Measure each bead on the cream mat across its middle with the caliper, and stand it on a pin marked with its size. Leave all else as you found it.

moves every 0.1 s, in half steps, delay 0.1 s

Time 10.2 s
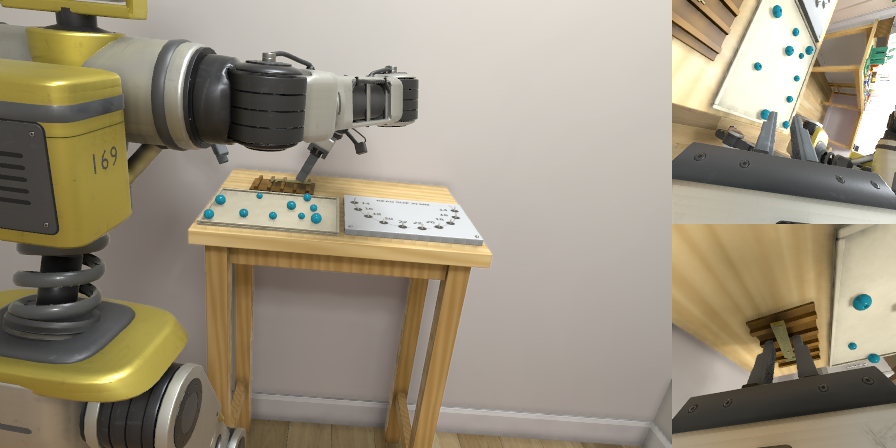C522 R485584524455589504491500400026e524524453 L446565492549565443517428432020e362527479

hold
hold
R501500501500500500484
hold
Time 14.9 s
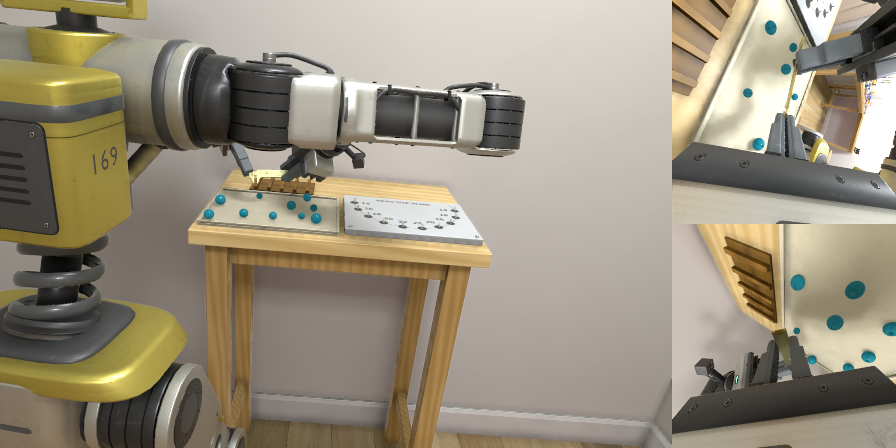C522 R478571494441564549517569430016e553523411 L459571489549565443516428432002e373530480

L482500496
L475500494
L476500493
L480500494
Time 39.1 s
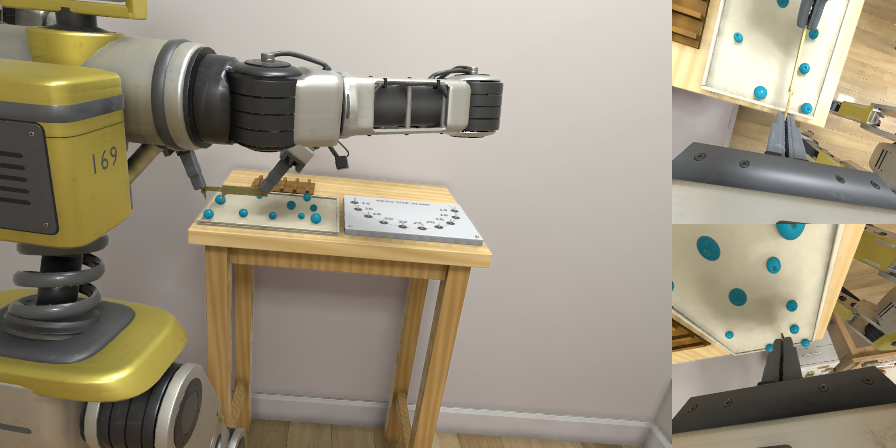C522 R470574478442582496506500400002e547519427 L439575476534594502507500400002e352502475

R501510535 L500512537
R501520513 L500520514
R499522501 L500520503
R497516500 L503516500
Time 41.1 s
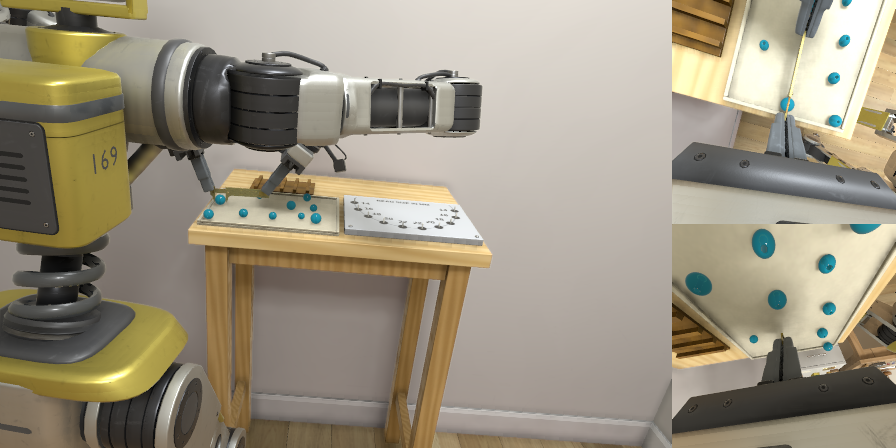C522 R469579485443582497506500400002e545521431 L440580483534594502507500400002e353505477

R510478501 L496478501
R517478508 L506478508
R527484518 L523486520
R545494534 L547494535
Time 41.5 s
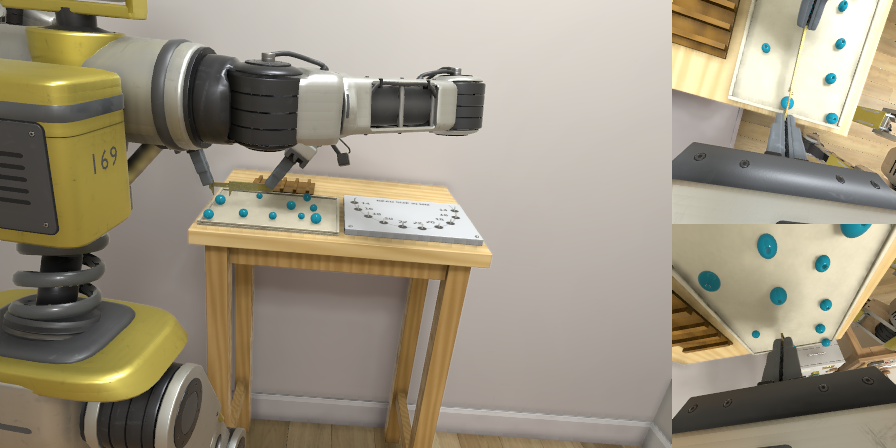C522 R472575486442582497506500400002e545520430 L441576484534594502507500400002e355504477

R558498547e496498510 L565498548
R560500548e493498516 L571500551
R551502542e490502516 L565504545
R533510527e492504514 L542512531
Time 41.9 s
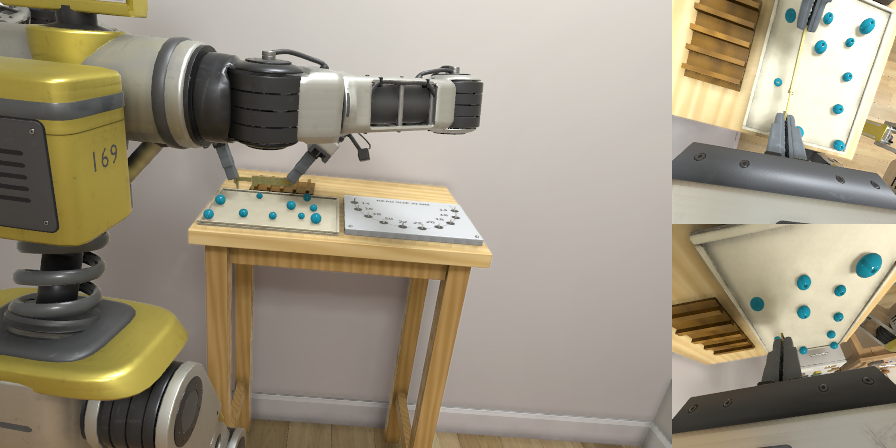C522 R484574496442582497506500400002e544520432 L455575494533594502506500400002e369507479

R514518514 L520518514
R501524504 L506524506
R497526500 L503526500
R496516499 L504516501
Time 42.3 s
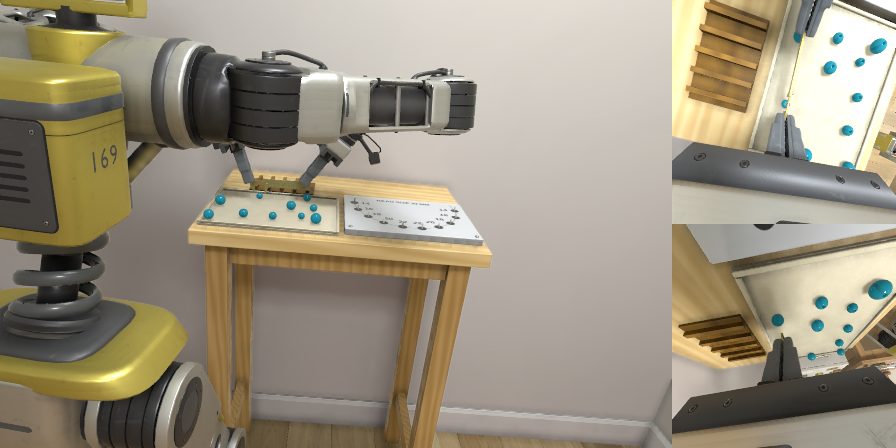C522 R487579498443582497506500400002e543522434 L459580496534594502507500400002e372510480

R496506499 L504506501
R494502497 L504500501
R496500499 L504500501
hold
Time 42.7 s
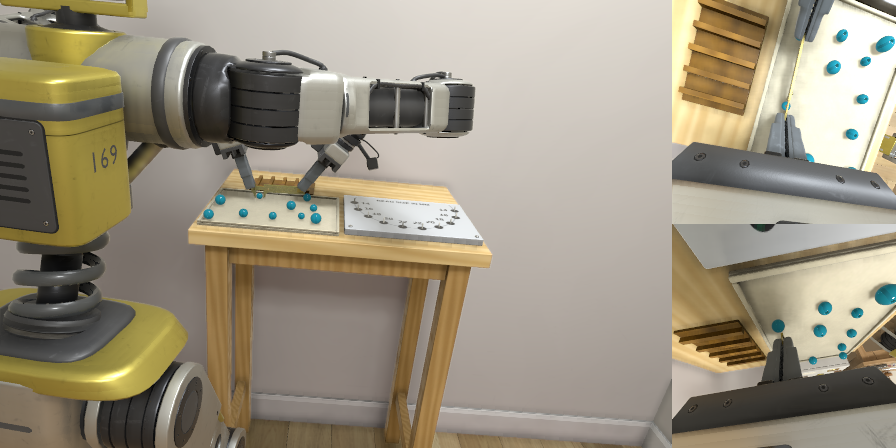C522 R486580498443582497506501400002e543522434 L460581497534594502507500400002e373511480

R499500499
hold
hold
hold
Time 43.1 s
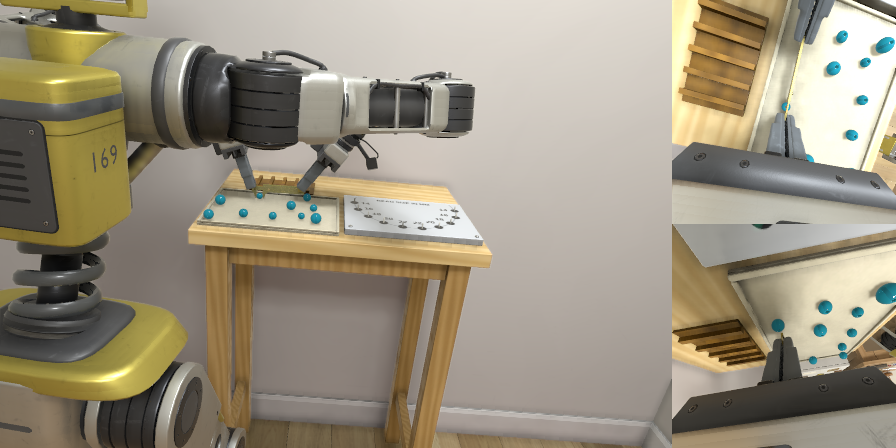C522 R486580498443582497506501400002e543522434 L460581497534594502507500400002e373511480

L503500500
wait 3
R499498499 L500498500
R501496499 L497496500
R503484500 L494484500
R506474500 L494474500
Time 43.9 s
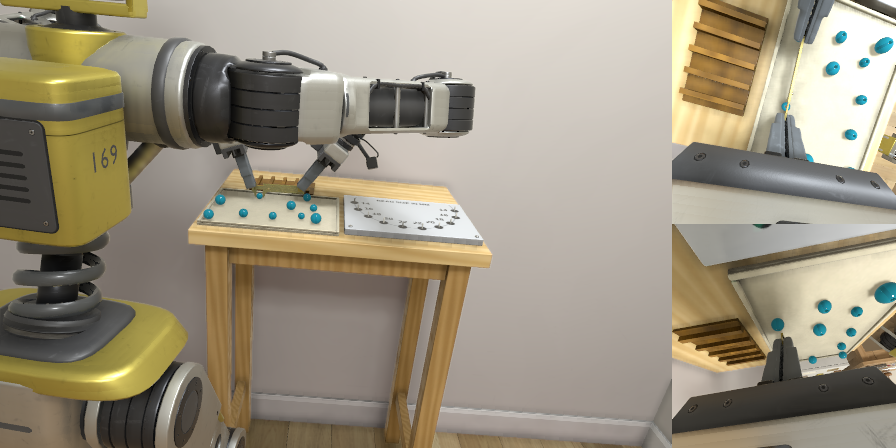C522 R487579498443582497506500400002e543522434 L459580496534594502507500400002e373510480

R504474499 L496474501
R503480500500500500526 L499480501
hold
hold
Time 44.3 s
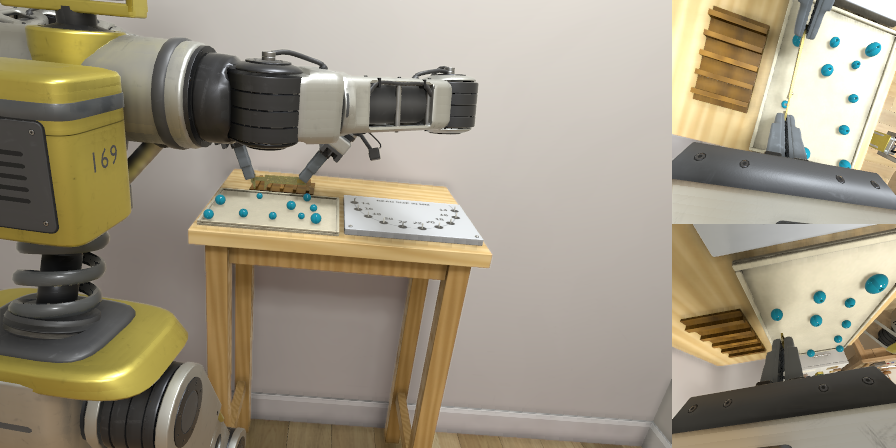C522 R487574498443582497506500400028e543520433 L459575497534594502507500400002e372508479

R500500500
hold
R496498499503500500500 L499498499496500499500
R494498497507500499500 L496498496492500497500
R490498496517500497500 L493496493483498497500
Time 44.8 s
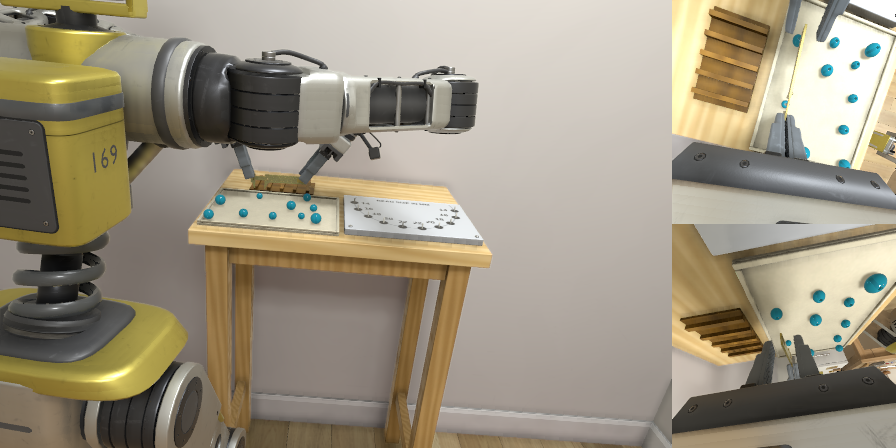C522 R487574498443582498506502400028e544520432 L459575496534594500507498400002e371509480

R482496493525500497500 L490494487475496497500
R479494490531500497500 L489494486469496497500
R477492492531498497500 L487494487467496496500
R477494492533498499500 L486494486466496494500
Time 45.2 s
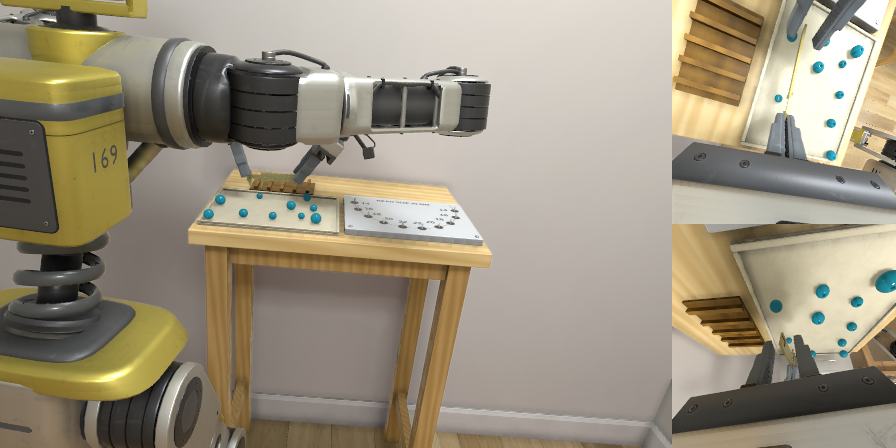C522 R483573496445582514507521402028e548520425 L457574494536592483509478403002e369514480

R476494490533498499500 L486494486466496494500
R477496489533498499500 L486494486467496496500
R477496489533498499500 L486494486467496496500
R477496489533498499500 L486494486467496496500
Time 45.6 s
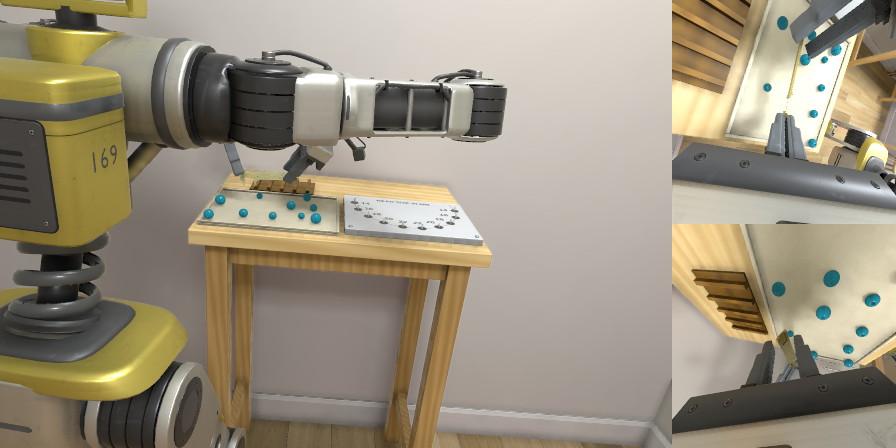C522 R478572495446577533509544411028e551520418 L453573491540583462511454412002e367520480

R477496489533498499500 L486494486467496496500
R479496487531496500500 L487494487467496496500
R480496489528496500500 L490496487470498496500
R486498492520498500500e504498490 L493496490480498497500
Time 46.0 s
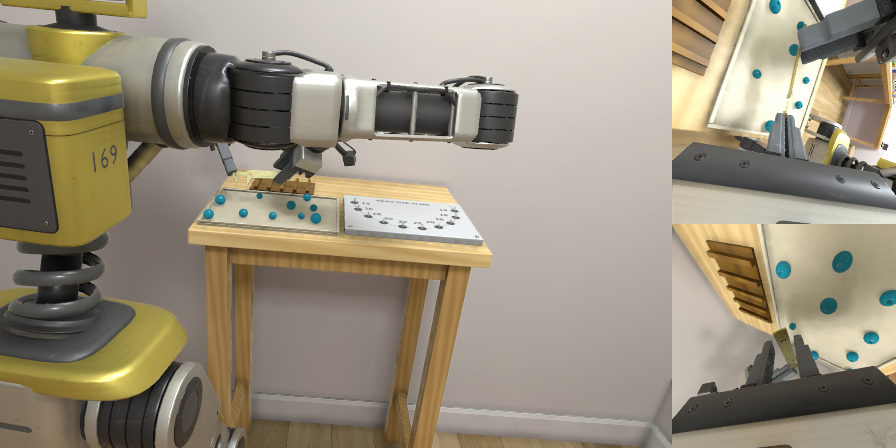C522 R473571492446568549511564424028e552522413 L450571488544570444512434426002e366526480

R492498494510498501500 L494498494489500500500e499500499
R496498499504498501500 L497498497494500500500
hold
hold
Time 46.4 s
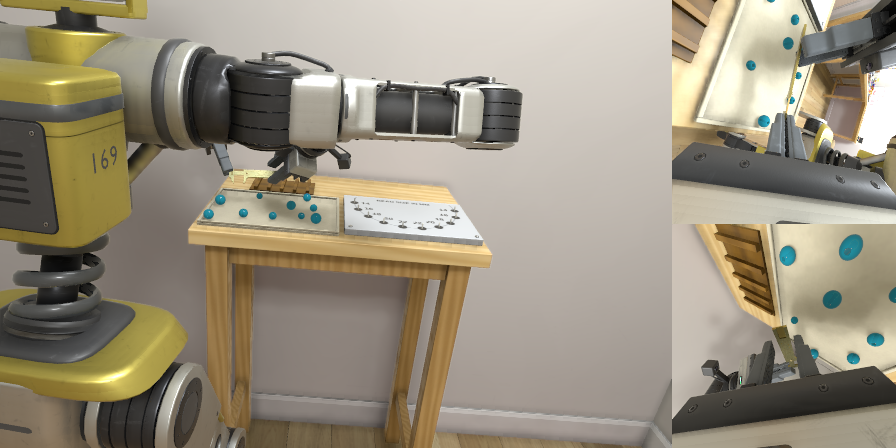C522 R471571491445564553512570429028e553521413 L449571487545565439512428432002e366526480

R500500500500500500482
hold
hold
hold
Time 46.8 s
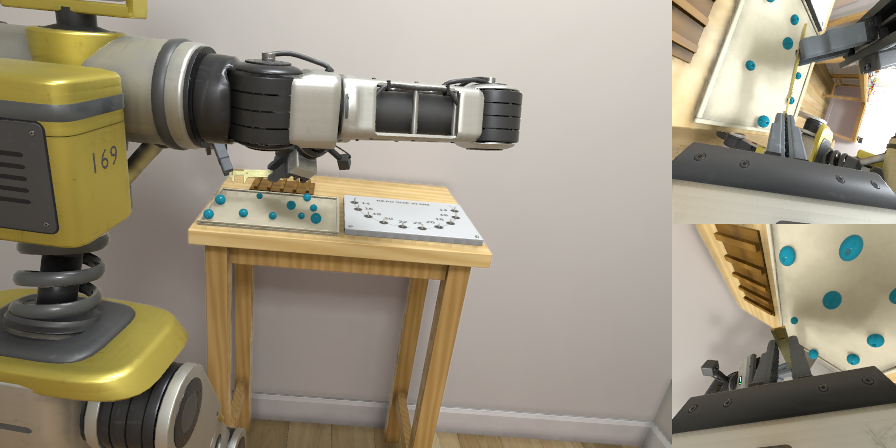C522 R471571491445564554512570429016e553521413 L450571487545565439512428431002e366526480

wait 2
L501500501
L507500501
L514500503
L517500503
L514500503
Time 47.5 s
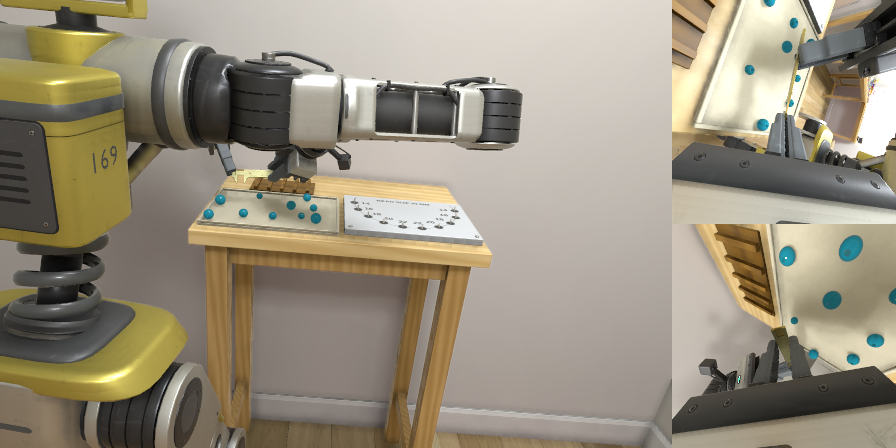C522 R471571491445564554512570429016e553521413 L452571487545565439512428431002e368526480

L510500501500500500516
hold
hold
hold
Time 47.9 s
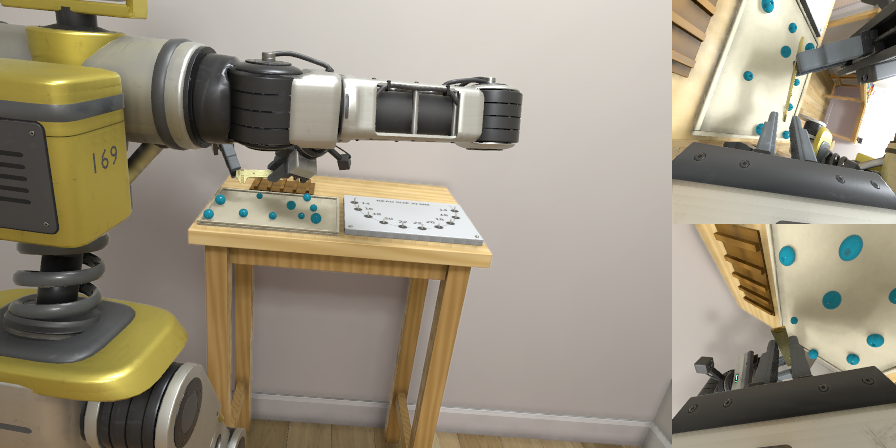C522 R471571491445564553512570429016e553521413 L453571487545565439512428431018e370526480

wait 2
L493496504
L484492507
R501500501 L470484513
R501502504499502499500 L459478516501502499500
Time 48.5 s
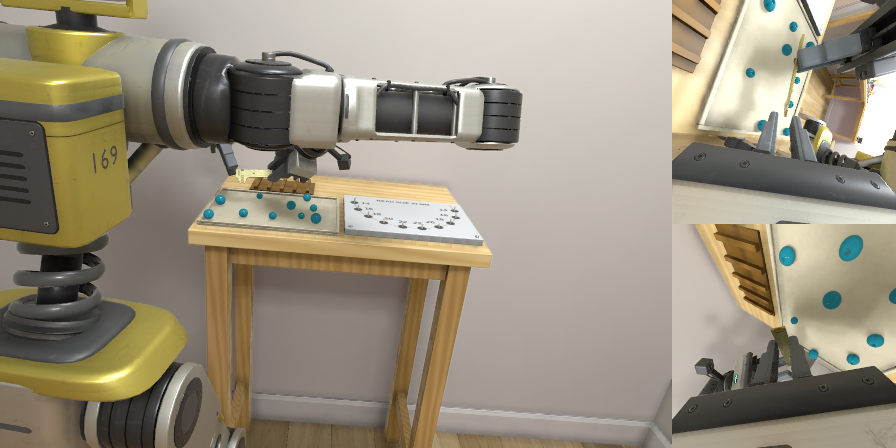C522 R471571491445564553512570429016e553521413 L450569489545565439512428431018e367525480

R507504516490504499500 L453478513504508499500
R511506528482506499500 L455486506507514499500
R517510542473508499500 L453494499511520497500
R520512551466512500500 L450496496513526496512
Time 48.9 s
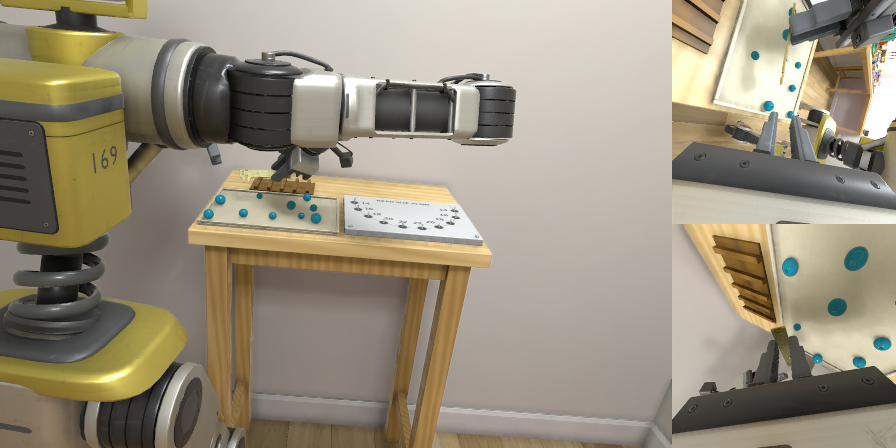C522 R474572497447571547509560420016e551520419 L440566491540568439504432427018e361523480

R521512555463512500500 L450496496514528494500
R523514557463512497500 L450498496514528494519
R521512555463512497500 L450498493513528496500
R521512555463512497500 L450498493513528496512
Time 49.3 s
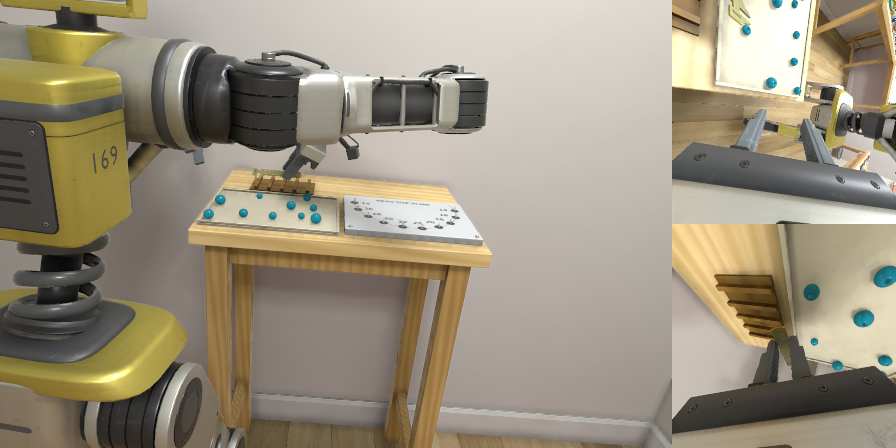C522 R479575509451582530502535406016e544519433 L429565490530573439485440421048e355521479

R523514557465512499500 L450496493514528494500
R523514554466512497500 L449496494514528494500
R523514551469512497500 L449498494513528496500
R518514547472510497500 L450498493513528496500e469484489
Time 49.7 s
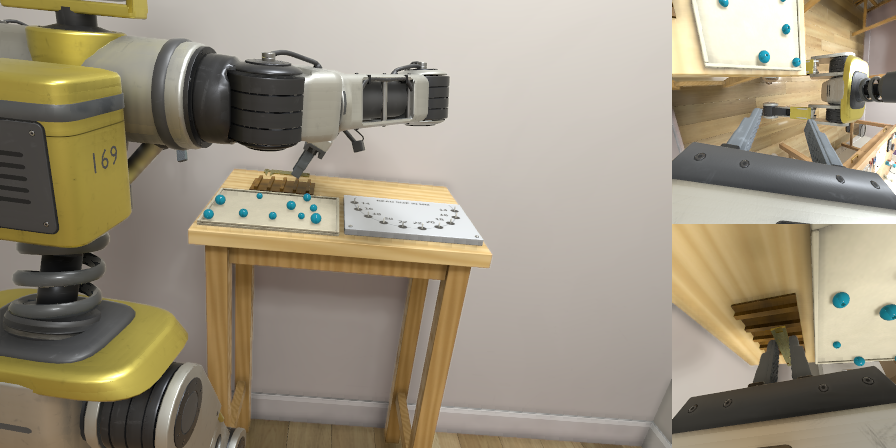C522 R483578521454588511494509401016e531520447 L418565488521578441466450421060e349520477

R513520530482508499500 L450498493513528496500
R507522513492504500500 L449496494513528496500
R504522504 L449496494514528494500
R501520501 L450496493514526494500
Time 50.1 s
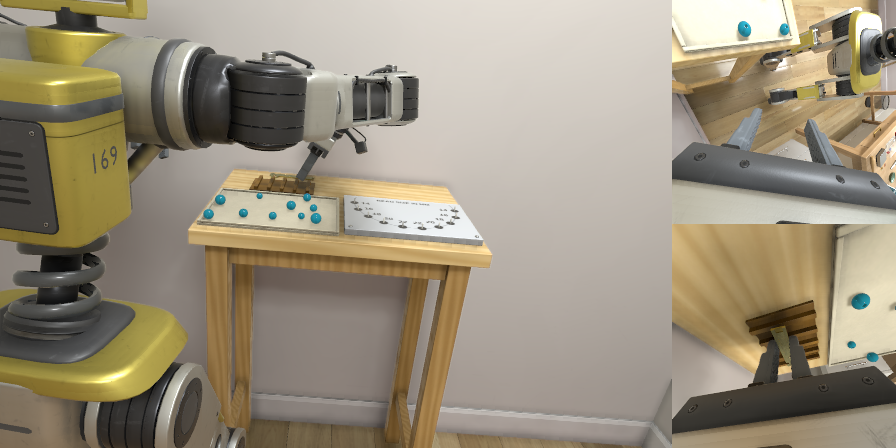C522 R485583524454589504491500400016e524523452 L406564487512584446447460425060e341517474

R501516501 L452498494513526496500
R501508501 L456498496511524497500
L470498496508518497500
R500502500500500500510 L483500497504510499500
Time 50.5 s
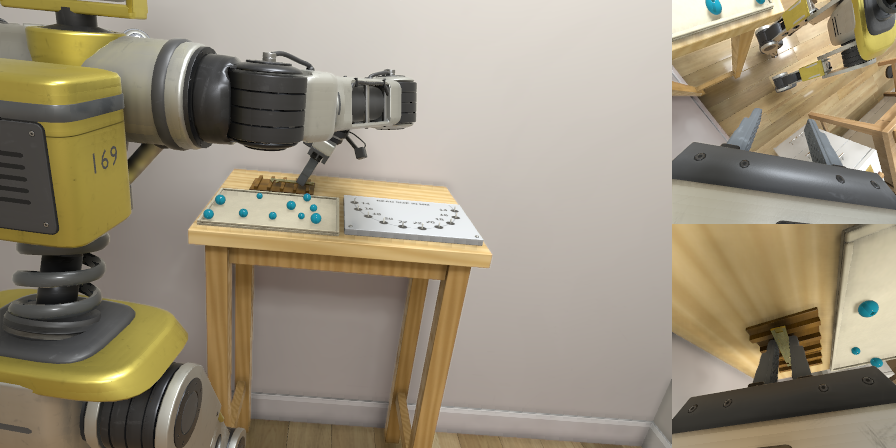C522 R485585525454589504491500400016e524524453 L397564486506588452434468432060e335516471

R500502500500500500509
hold
L500500500500500500500
hold
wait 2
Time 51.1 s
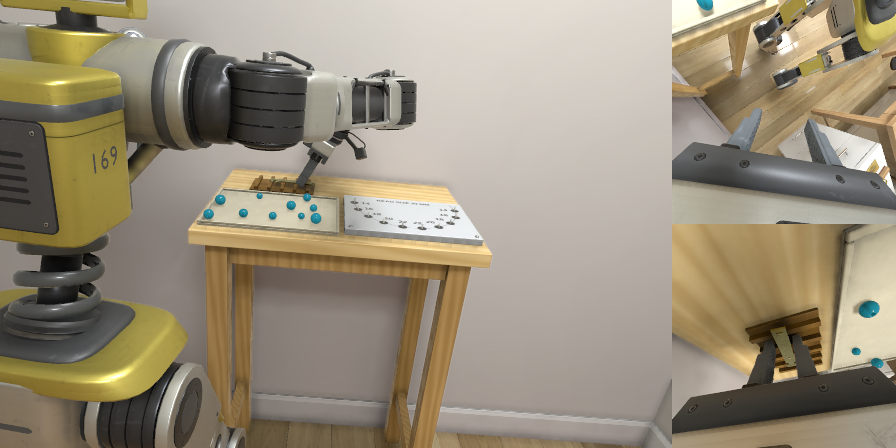C522 R485585525454589504491500400025e524524453 L397564486505588453433468433060e334516471

R500494500
R500486500
R501470499
R503460494500500497500
R506462480499500487500
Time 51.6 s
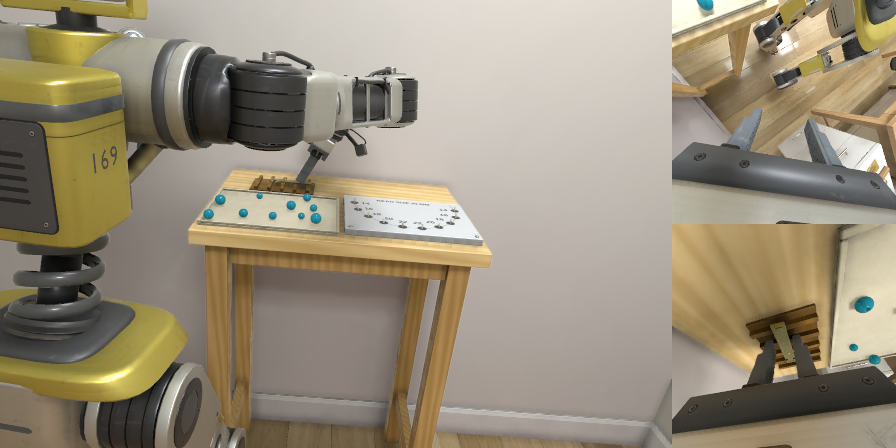C522 R485580524455589504491500400025e525521452 L397564486505588453433468433060e334516471

R510472465497500480500
R514484449499500473500
R517496438499500467500e530458470
R518504433496500465500e521462476
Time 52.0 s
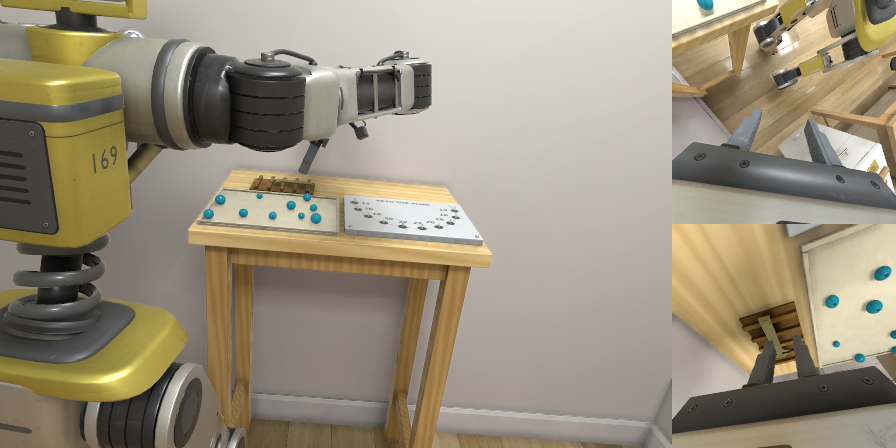C522 R487575516470595503491501400025e531513447 L397564486505588453433468433060e334516471

R518508433496500465500e516466479
R517516441497500469500
R514522452497500475500
R508522469497500483500
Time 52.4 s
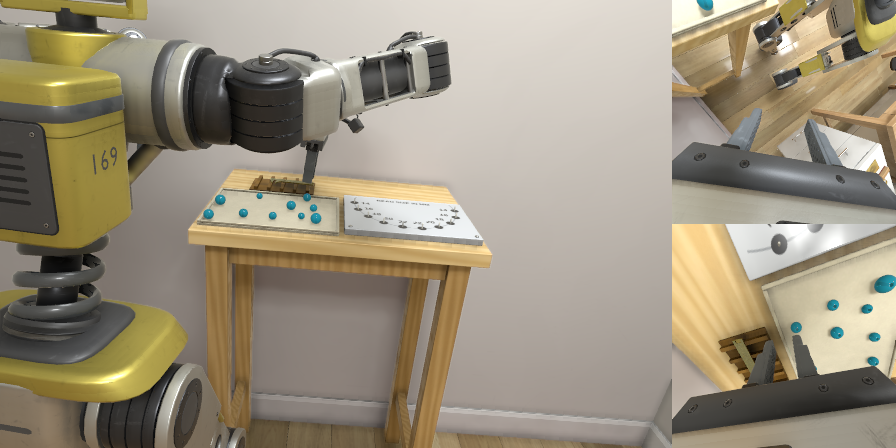C522 R491578502494600501491501400025e534508443 L397564486505588453433468433060e334516471

R503516486 L500500500
R500510494499500499500
hold
R500502500
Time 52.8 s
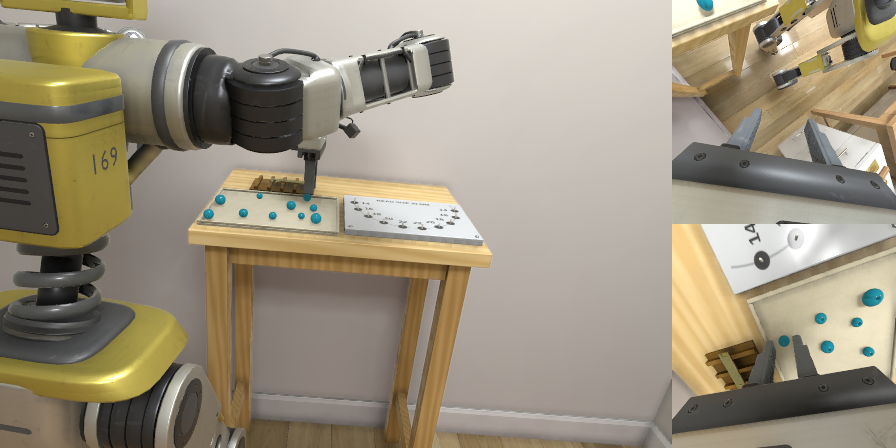C522 R492581499500600500491500400025e534508443 L397564486505588453433468433060e334516471

hold
hold
hold
R499504501
R499512501
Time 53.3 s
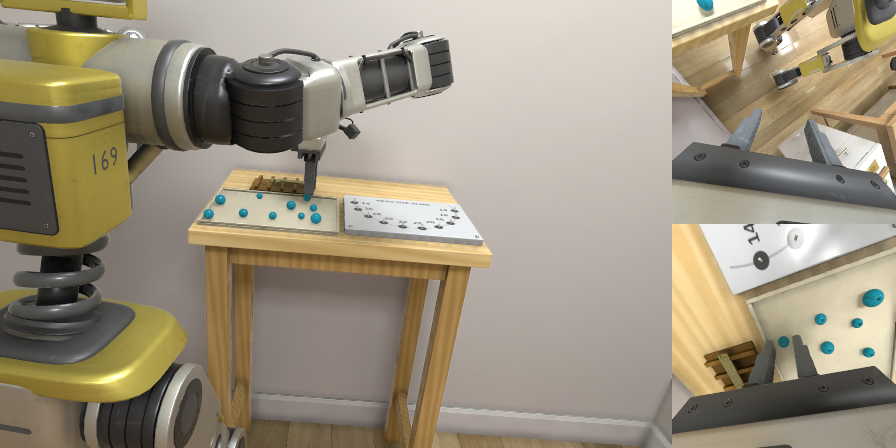C522 R491582499500600500491500400025e534508443 L397564486505588453433468433060e334516471

R500520500
R500526500
R500520500
R500510500
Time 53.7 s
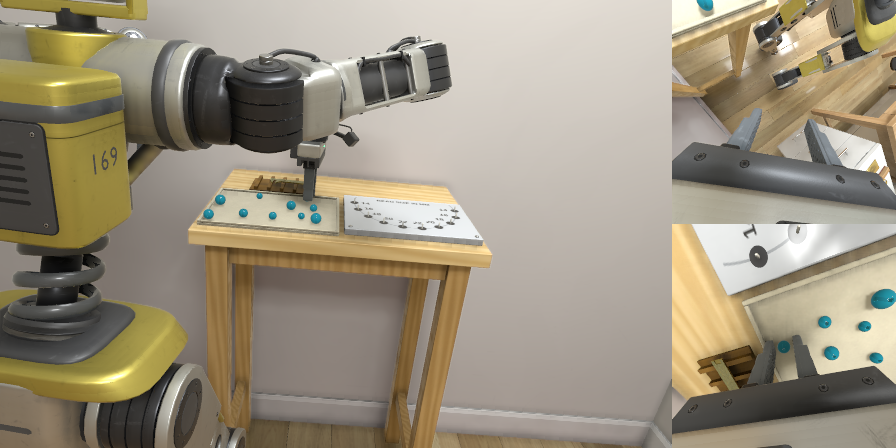C522 R491586499500600500491500400025e533511444 L397564486505588453433468433060e334516471

hold
hold
R500500500500500500489
hold
